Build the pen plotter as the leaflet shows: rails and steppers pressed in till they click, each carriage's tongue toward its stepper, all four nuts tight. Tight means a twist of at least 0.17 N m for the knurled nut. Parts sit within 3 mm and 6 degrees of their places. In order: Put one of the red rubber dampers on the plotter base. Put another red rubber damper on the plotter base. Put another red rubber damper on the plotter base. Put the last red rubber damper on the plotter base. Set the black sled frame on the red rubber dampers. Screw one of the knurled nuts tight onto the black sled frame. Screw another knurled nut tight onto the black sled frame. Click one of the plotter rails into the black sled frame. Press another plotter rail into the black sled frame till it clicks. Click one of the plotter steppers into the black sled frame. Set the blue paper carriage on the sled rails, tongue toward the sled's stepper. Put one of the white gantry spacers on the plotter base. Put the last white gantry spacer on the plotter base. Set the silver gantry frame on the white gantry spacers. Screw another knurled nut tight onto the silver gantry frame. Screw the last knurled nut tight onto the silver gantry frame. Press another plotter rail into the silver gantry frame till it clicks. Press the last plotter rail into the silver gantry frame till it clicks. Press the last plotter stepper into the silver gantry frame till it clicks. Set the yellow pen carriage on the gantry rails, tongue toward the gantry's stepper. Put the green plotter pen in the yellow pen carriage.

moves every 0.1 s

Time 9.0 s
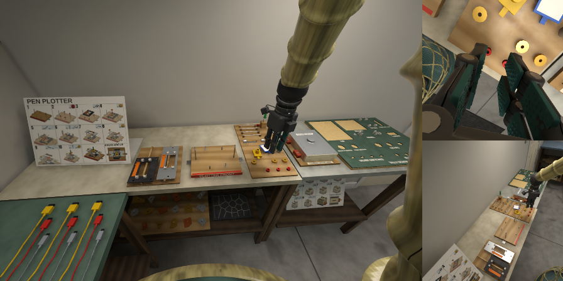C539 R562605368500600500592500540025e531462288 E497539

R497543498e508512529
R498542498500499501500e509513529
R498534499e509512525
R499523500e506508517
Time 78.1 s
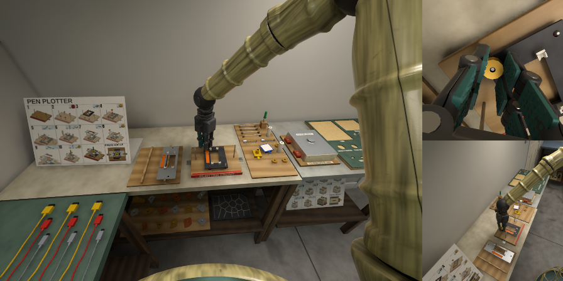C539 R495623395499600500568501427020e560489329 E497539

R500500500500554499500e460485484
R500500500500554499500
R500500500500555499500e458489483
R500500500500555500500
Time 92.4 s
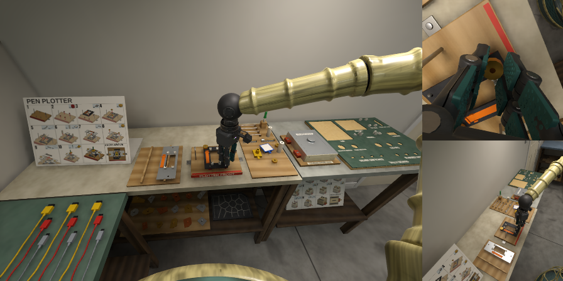C539 R517619367500600500433500425020e624521330 E497539

hold
hold
R499501500
R499503501
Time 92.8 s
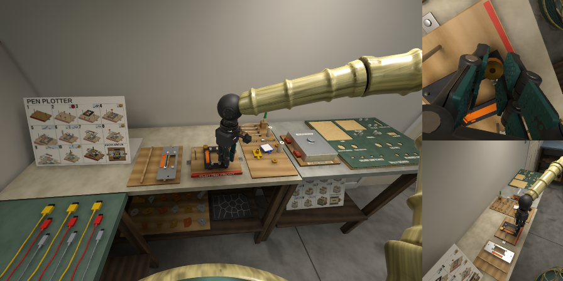C539 R516619367500600500434500424020e624522330 E497539

R499506501
R499507500
R500508499
R500511499
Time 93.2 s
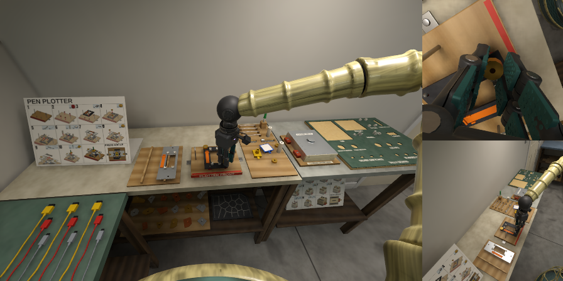C539 R516621368500600501434500425020e623522331 E497539

hold
R500505501
hold
hold
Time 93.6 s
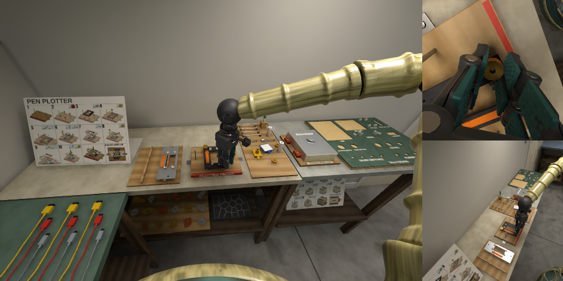C539 R516623368500600500434500424020e623523332 E497539

R499500500500522500500e496494499
R500499500500544500500
R499499500500552499500e490484497
R499500500500553498500
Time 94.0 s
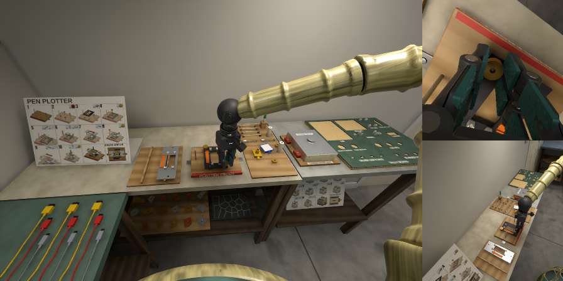C539 R516623367500600500406500466020e621519330 E497539

R499500500500553499500
R499500500500553499500e488481495
R499500500500553500500
R500500500500554500500
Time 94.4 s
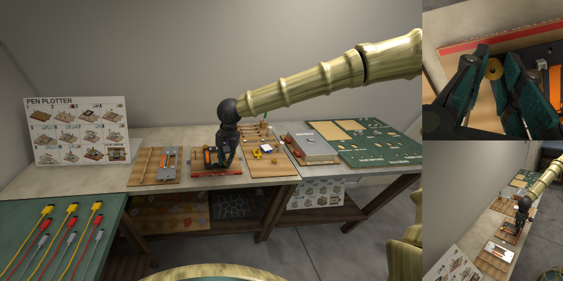C539 R516623367500600500415500552020e616511328 E497539

R499500500500555499500e483477494
R499500500500555499500
R499500500500555500500e480476492
R499500500500555499500
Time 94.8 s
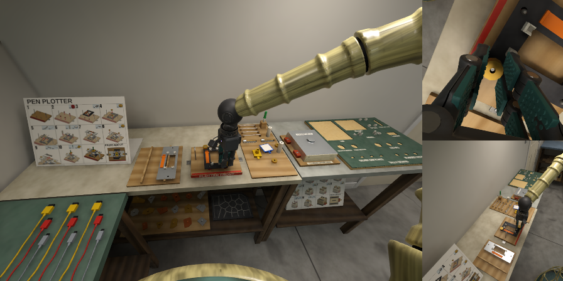C539 R516623367499600500480499598020e609501325 E497539

R499500500500556498500e471472491
R499500500500555498500
R500500500499555499500
R500500500500555499500e466474487
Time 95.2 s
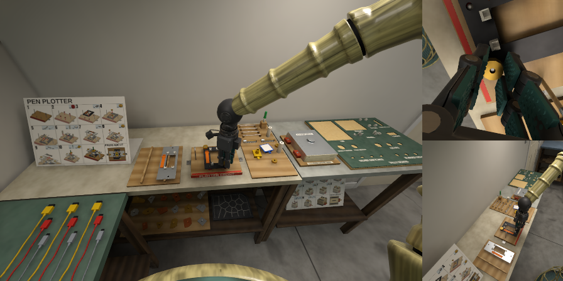C539 R517623368500600500559500581020e597489320 E497539

R499500500500555499500
R499500500500554499500
R499500500500555499500e455475486
R499500500500555498500
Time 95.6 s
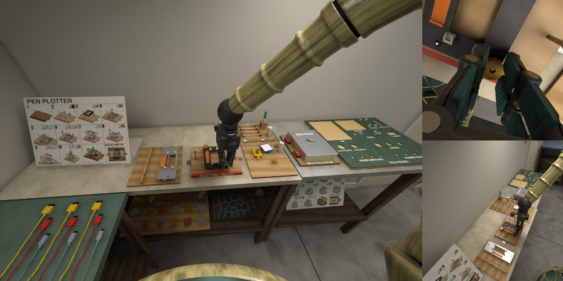C539 R517623368499600500599501513020e581479314 E497539

R500500500500555499500e453480485
R499500500500555499500
R499500500500554499500
R499500500500554499500e453488485
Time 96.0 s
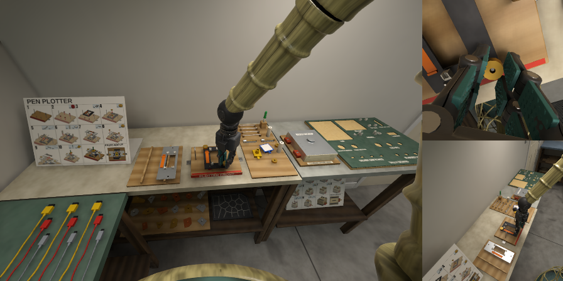C539 R517623368499600500576501435020e561471308 E497539

R499500500500554498500
R500500500500554498500e454493486
R499500500500555499500
R500500500500555498500
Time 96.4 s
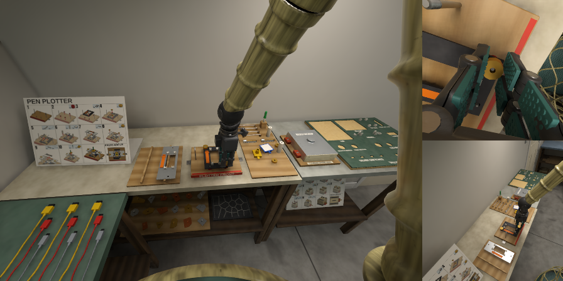C539 R516623368499600500504500400020e544468303 E497539

R500500500500555498500
R499500500500554498500e454502487
R500500500501552498500
R500500500501549499500e468504490
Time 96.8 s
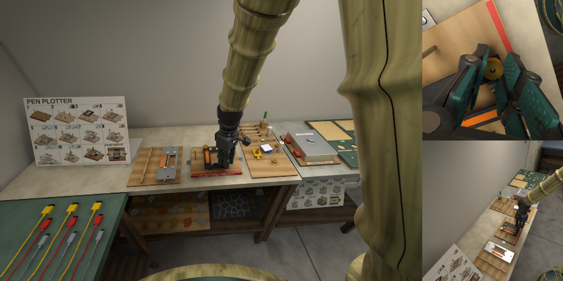C539 R517623368500600500431500427020e524469297 E497539

R500500500501548499500e482503495
R500500501500548499500e493501499
R500500501500543499500e493501499
R500500500501526499500
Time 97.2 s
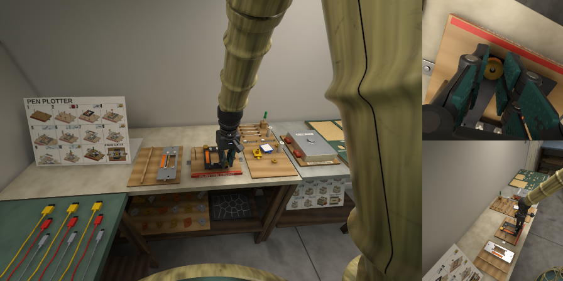C539 R517623368500600501401500484020e520469296 E497539

hold
hold
R500500501500499500514
R500500501500500500510
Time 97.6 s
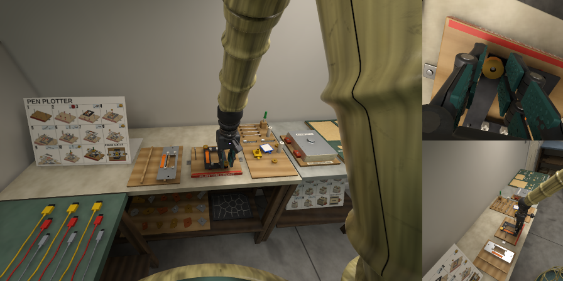C539 R517623368500600501401500487033e518469295 E497539

hold
hold
R500500499500499500500
R500499499499485500500
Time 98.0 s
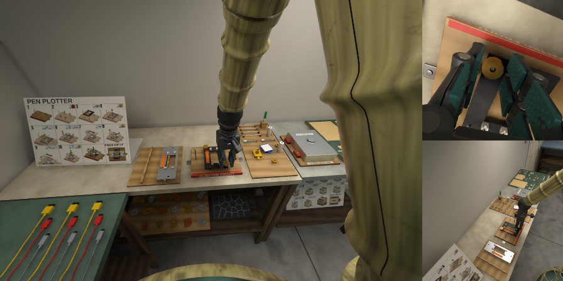C539 R517623368501600501401501484030e518469295 E497539

R500497500499464500500
R500497500500451500500e543494510
R500499500500447501500
R500500500500446501500
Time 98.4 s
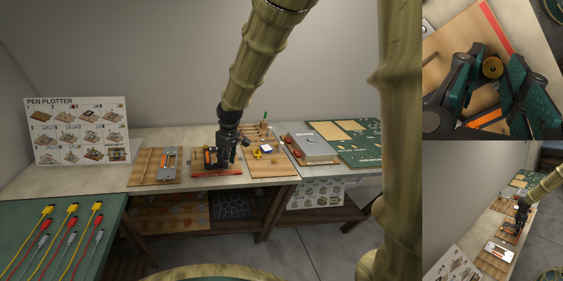C539 R517622368500600500437500422030e534468299 E497539

R500500500500447500500
R499499500500448500500e542503513
R500500500500447500500
R501500500500446500500e546508515
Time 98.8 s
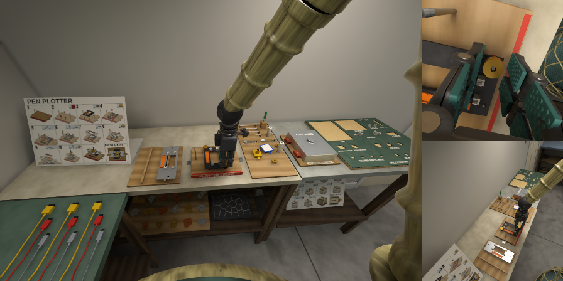C539 R517622368500600501513501401030e552469304 E497539

R500500500500447500500
R499500500499447500500e545514515
R499500500499447500500
R500500500500447500500e545518515
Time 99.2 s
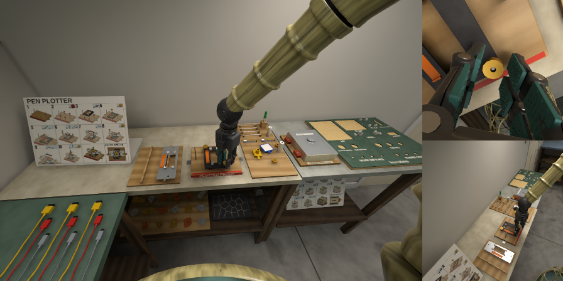C539 R517622368500600500581500441030e571474311 E497539

R500500499500447500500
R500500499500447500500e542523516
R499500500500447500500
R500500500500447500500e538526515
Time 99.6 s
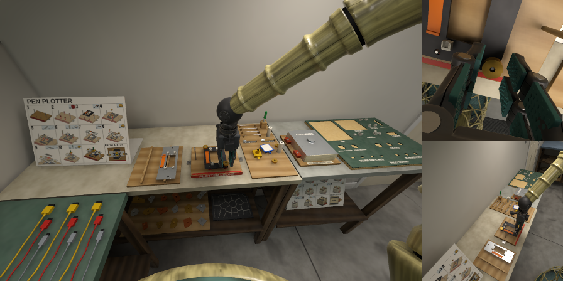C539 R517622368500600501600500507030e589483317 E497539

R500500500499446500500
R500500500499447500500e533528513
R499501500500447500500
R499500500500447500500e526526510
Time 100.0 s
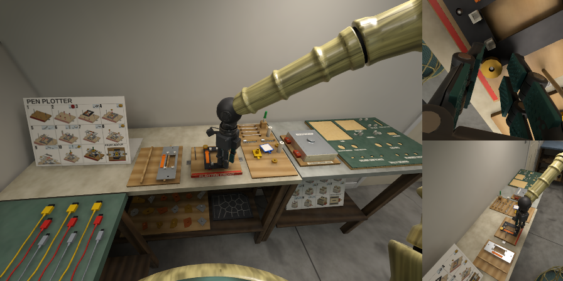C539 R516622368501600500555499583030e603495322 E497539

R499500499500447500500
R500501500500447501500e522525509
R500500500500446500500e521525509
R500500500500447500500
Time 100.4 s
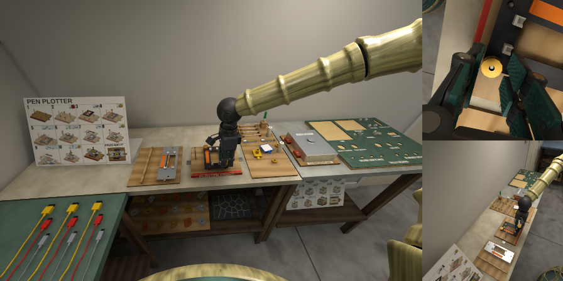C539 R516622368500600500479500598030e613506326 E497539

R499500499499447500500e515522507
R499500500500447500500
R500500500500446500500e513521506
R500500500500446500500
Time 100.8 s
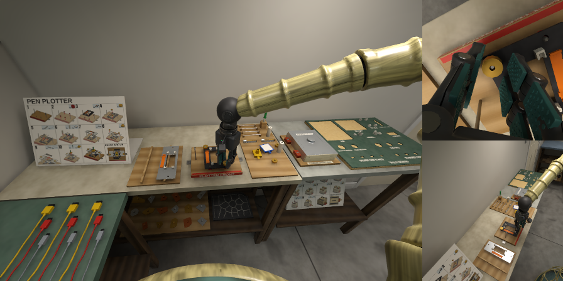C539 R516622367500600500414500552030e619515329 E497539

R500500500500447500500e511519505
R499500500500447500500
R499500499499447500500e508518505
R499500500500447500500
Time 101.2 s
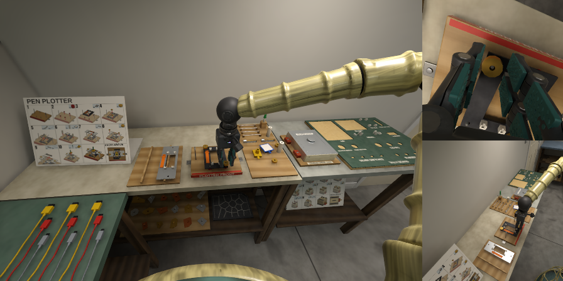C539 R516622367500600500403500475030e623522331 E497539

R500501500500448500500e508516504
R500500499500454500500
R500502499500464500500
R499501500500477500500e503508502
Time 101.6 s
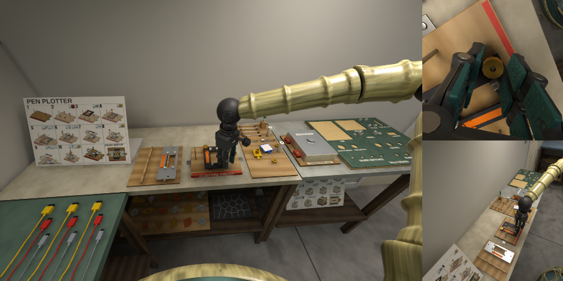C539 R516623367500600500433500426030e625528332 E497539

R499501500500490500500
hold
hold
hold
R500500500500500500470
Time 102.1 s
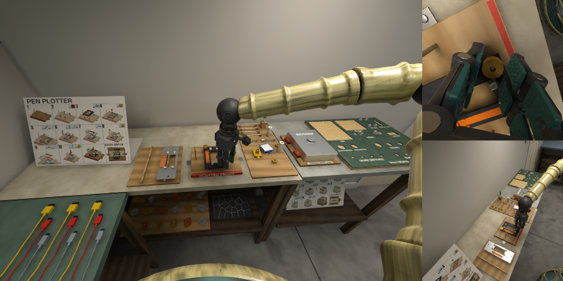C539 R516623367500600500440500420030e626529333 E497539

hold
hold
hold
R500499500500512500500
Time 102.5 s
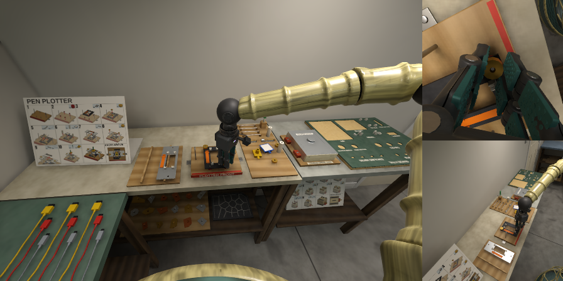C539 R516623367500600500438500421020e626529333 E497539

R500499500500532500500
R499499500500547500500e495488498
R499499500500551500500
R499499500500552500500e493484496
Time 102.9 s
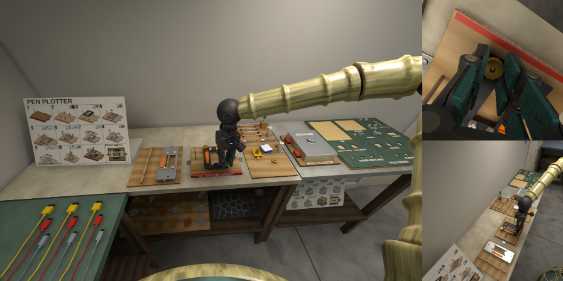C539 R516623367500600500403500478020e624525332 E497539

R499499500500552500500
R499499500500552500500e492485496
R499499500500552500500
R499499500500553500500e490482495
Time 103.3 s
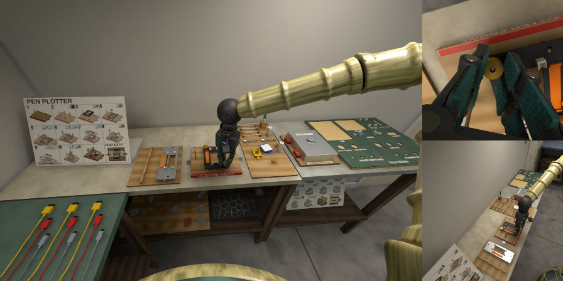C539 R516623367500600500415500553020e620517330 E497539

R499499500500554500500
R499499500500555499500e487481495
R499499500500554499500
R499499501500553500500e485479493
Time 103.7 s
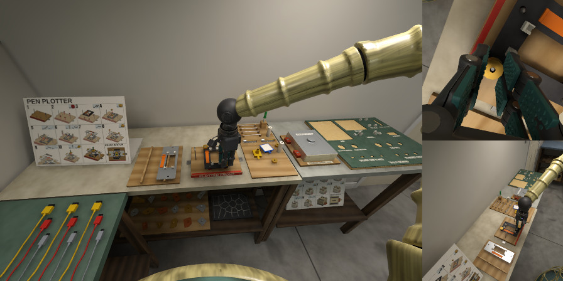C539 R516623367500600500481500598020e615509328 E497539

R499499501500553500500
R499499501500554500500e481476492
R499499501500554499500e479476492
R499499501500554499500
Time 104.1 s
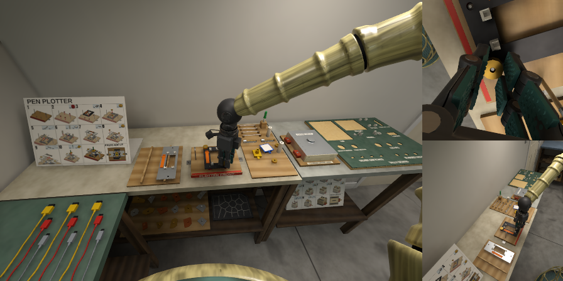C539 R516623367500600500558501582020e607499324 E497539

R499499500500554499500e474474489
R499499500501554499500
R499499500501554499500e467472488
R499499500500553499500
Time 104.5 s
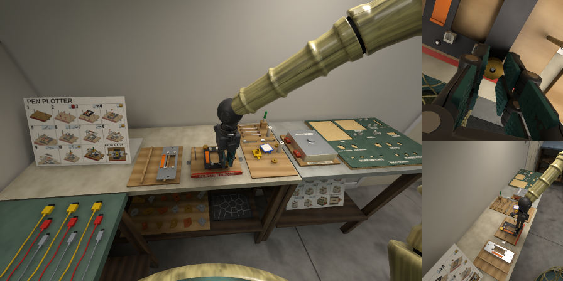C539 R517623368500600500599500514020e595488320 E497539

R499500501500554499500
R499500500500554499500e459475485
R499500500501554499500
R500500500500554499500e455479484
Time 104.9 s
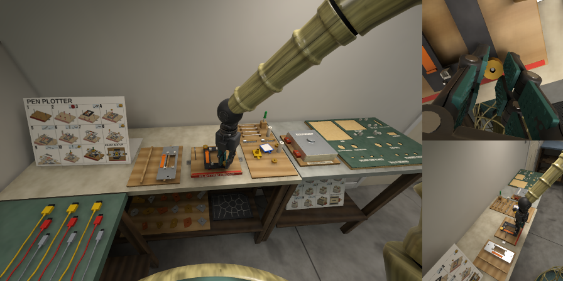C539 R516623368499600500578501437020e578477314 E497539

R499500500500554499500
R499500500500553499500e454484485
R499500500500555499500
R499500500500555498500e451488485
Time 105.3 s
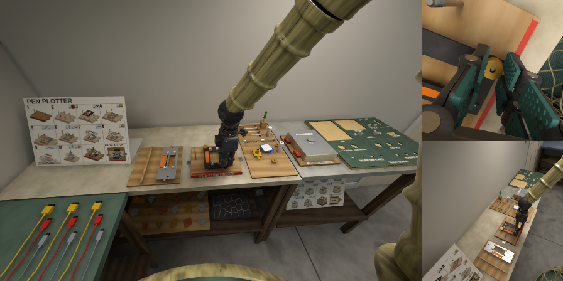C539 R517623368498600500519501402020e560471307 E497539

R499500500500554498500
R500500500500553499500
R500500500500554499500e454496486
R500500500500550499500
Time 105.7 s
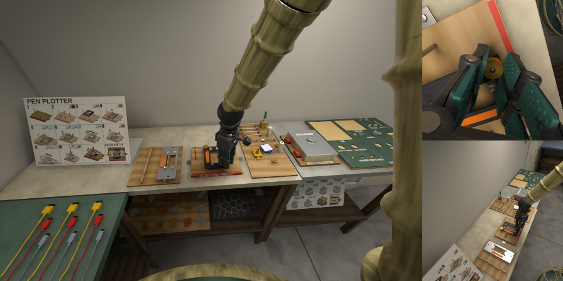C539 R517623368499600500433500425020e541468302 E497539

R500500500500539499500
R500500500500527499500
R499500501500515498500
hold
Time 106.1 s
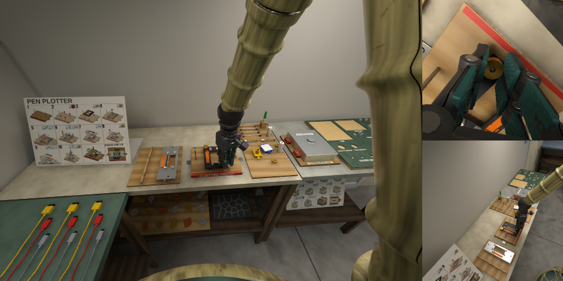C539 R517623368500600501412500452020e530468299 E497539

R500500501500500499500
hold
R500500500500499499514
R500500500500499499510
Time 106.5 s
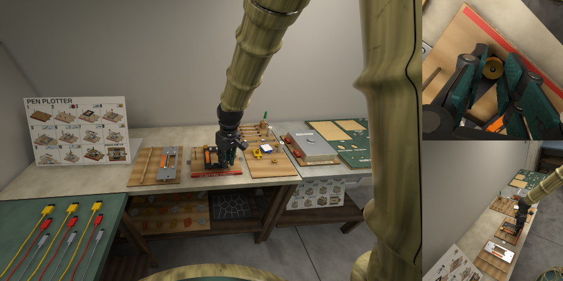C539 R517623368500600501412501452031e529468298 E497539

hold
R500500500
R500500500500493500500e511500503
R500499500500472500500
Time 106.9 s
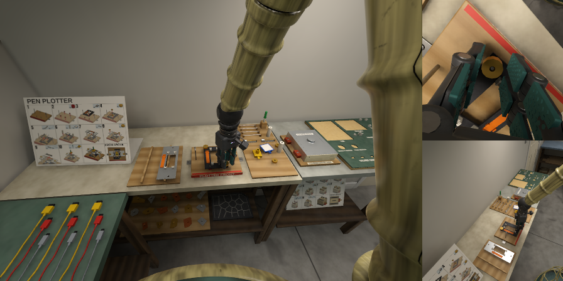C539 R517623368500600501417501444030e531468299 E497539

R501498500500453500500
R500498500500446500500e544500513
R499499500499445500500
R500500500499445500500
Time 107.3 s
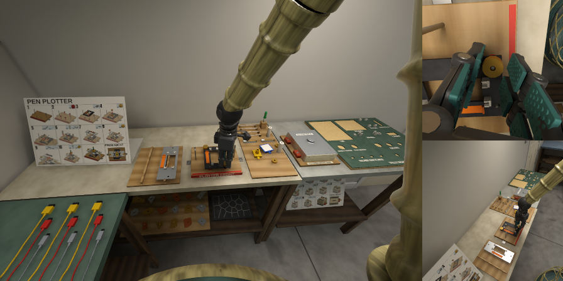C539 R517623368500600500483500401030e548468304 E497539

R500500500500446500500e545509514
R500500500500446500500
R500500500500446500500
R499500500500446500500e547517516
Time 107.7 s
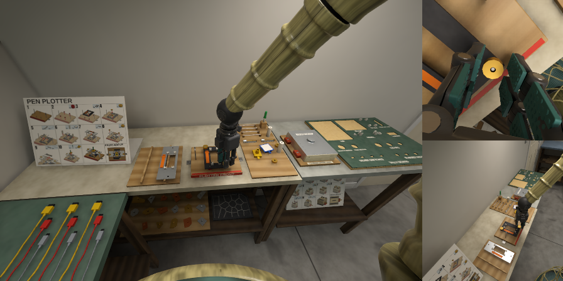C539 R517622368501600501561500421030e567473309 E497539

R499500499499446500500
R501500500499445500500
R500500500500446501500e542523515
R499500500500446501500
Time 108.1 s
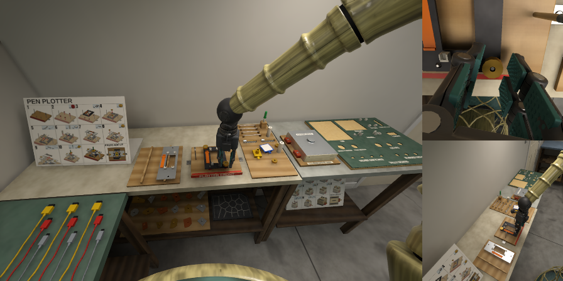C539 R517622368500600500600500491030e587482316 E497539

R500500500500445500500e538528515
R500501500500446500500
R499500500500445500500e532528513
R499500499500446500500
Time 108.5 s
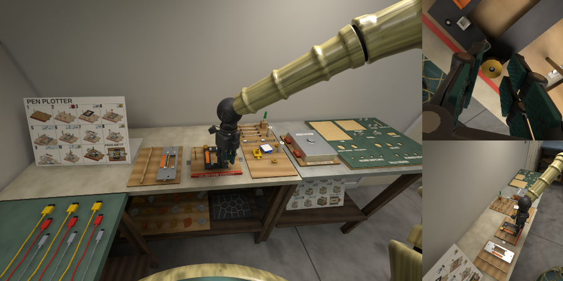C539 R517623368500600500580500559030e602494322 E497539

R500501500500449500500e524526510
R500502500500459500500
R500502500500472500500
R499500499500486500500
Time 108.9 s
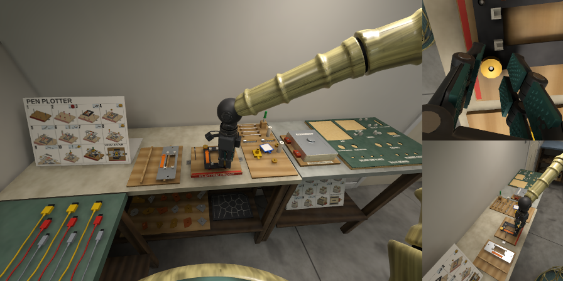C539 R517623368500600500529500596030e609502325 E497539

R499500499
hold
hold
R499500500500501500470
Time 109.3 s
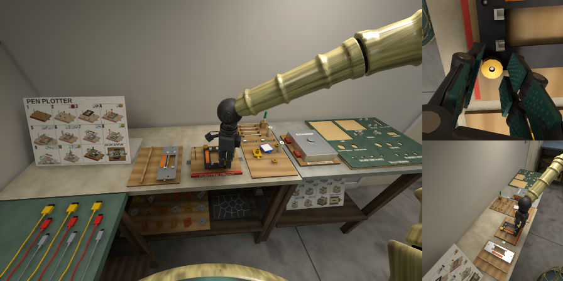C539 R517623367500600500528500596030e610502325 E497539

hold
hold
hold
R500499500500506500500e500500500
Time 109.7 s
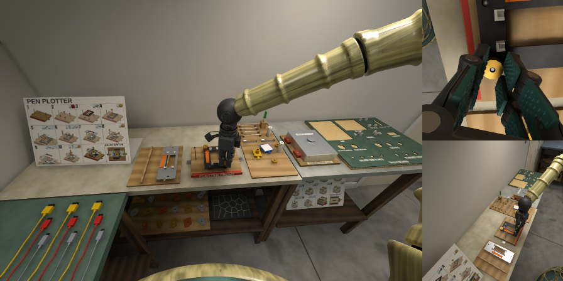C539 R516623367500600500529500596020e610502325 E497539

R500499500500527500500
R500499500500546500500e482479492
R500500500500554499500
R500500500500555499500e472474489
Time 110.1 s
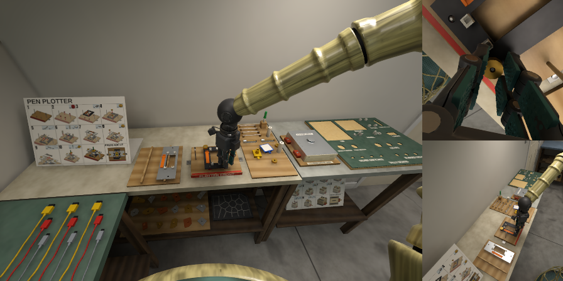C539 R517623368499600500582500557020e603495323 E497539

R500500500500554499500
R500500500500554499500e466473488
R500500500500554499500
R500500500500555499500e459474486
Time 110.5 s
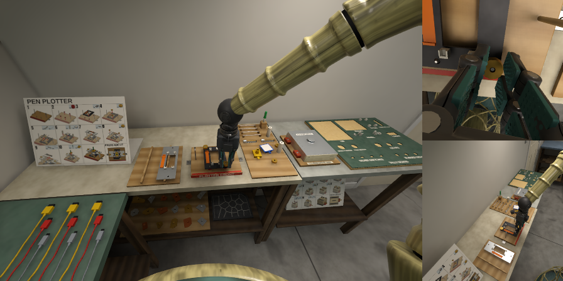C539 R517623368499600500598501479020e590484318 E497539

R500500500500555499500
R500500500500554499500e455477485
R500500500500554498500
R500500500500555498500e452482484
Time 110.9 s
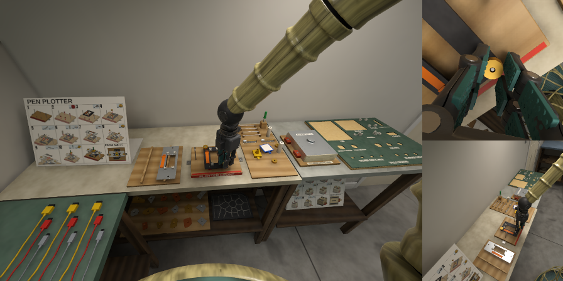C539 R517623368499600500551501414020e571474311 E497539

R500500500500554499500
R500500500500554499500
R500500500500555498500e449490485
R500500500500555498500
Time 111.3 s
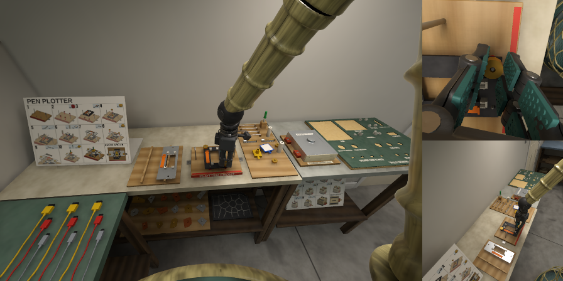C539 R517623368500600500471500404020e553469305 E497539

R500500500500554499500
R500500500500551499500e457497487
R500500500500540499500e460499489
R500500500500527499500e462501489
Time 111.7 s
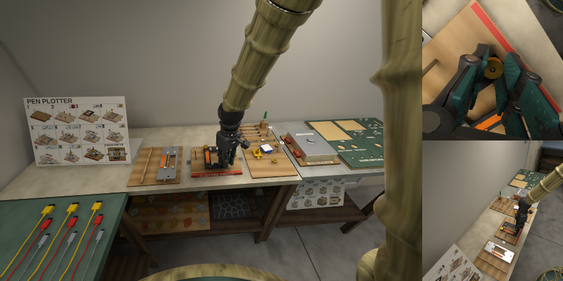C539 R517623368499600501418499443020e536468300 E497539

R500500501500515498500
hold
hold
R500500500500499499514
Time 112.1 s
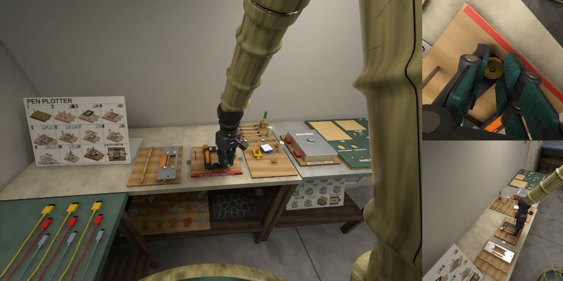C539 R517623368500600501413500450020e529468298 E497539

R500500500500499499510
hold
hold
R500500500500493500500
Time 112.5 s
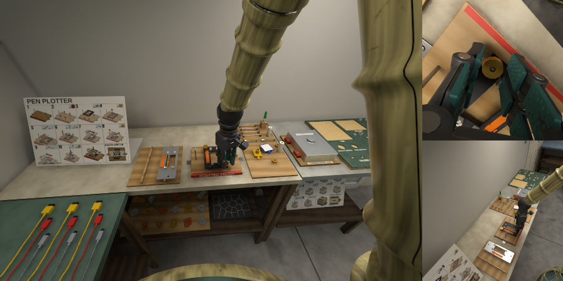C539 R517623368500600501414501449030e529468298 E497539

R500499500500474500500
R500498500500456500500
R500498500500448500500e541500512
R500499500500448500500
